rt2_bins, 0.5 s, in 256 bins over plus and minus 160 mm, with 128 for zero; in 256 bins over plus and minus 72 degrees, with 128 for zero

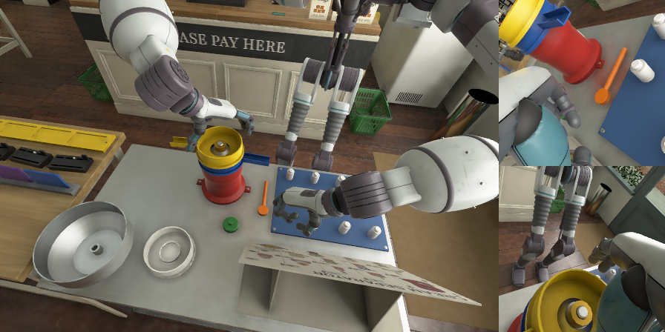R 573 -231 222, -1 -2 -100, -79 62 -1, 119, tips 22 -29 143, 30 147 142, 6 145 145. L 676 35 81, 25 -7 -96, 28 96 0, 16, tips 24 -33 133, 26 -83 135, 8 -54 93. Camera 1017 26 712, -60 -22 -77, -37 93 3

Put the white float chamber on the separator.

0 155 125 171 129 128 115 0 128 128 128 128 126 130 128 128 128 128 128 128 128 128 128 220 128 128 128 128 128 128 128 128 128
